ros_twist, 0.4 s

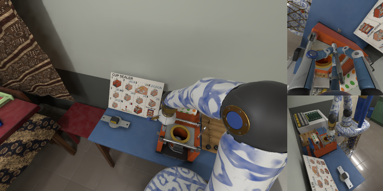R 406 177 985, 16 1 -99, 99 2 16, 12, tips 0 -14 146, 13 7 146, -12 7 146. Base. Camera 16 176 1605, 66 21 -72, 31 -95 0

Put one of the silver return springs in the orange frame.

twist: {linear: {x: -0.001, y: 0.000, z: -0.031}, angular: {x: 0.00, y: 0.00, z: 0.00}}
gripper: {position: 0.000}
thumb: {thumb_x: 0.000, thumb_y: 0.000, thumb_z: 0.000}
index: {index_x: 0.000, index_y: 0.000, index_z: 0.000}
middle: {middle_x: 0.000, middle_y: 0.000, middle_z: 0.000}
cmd_vel: {linear: {x: 0.000, y: 0.000}, angular: {z: 0.000}}
